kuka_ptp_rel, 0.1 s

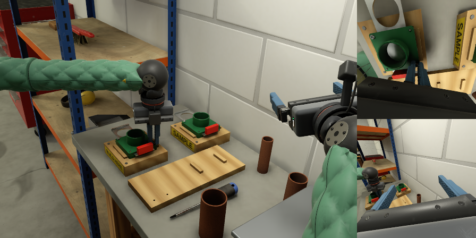R joints 28 30 -11 107 77 -46 140, 874 -221 347, 68 73 -7, 73 -65 19, 110. L joints 58 38 -66 93 -116 94 109, 818 189 69, 0 1 -100, 86 -51 0, 8. Torso joints 707. Base. Camera 306 -479 599, 59 65 -48, 74 -67 2

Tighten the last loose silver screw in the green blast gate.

L: PTP_REL {A1 0.92, A2 0.31, A3 -1.38, A4 0.03, A5 0.73, A6 -0.83, A7 -11.70}
L: GRIP(5.5)
